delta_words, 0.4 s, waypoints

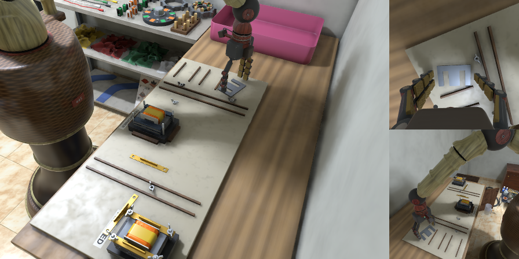R 176 647 876, 0 100 0, -68 0 -73, 106. Base. Camera 692, 3 72 69, 100 -4 0

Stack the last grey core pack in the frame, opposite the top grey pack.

R down 14 tipaway 0 B500500500
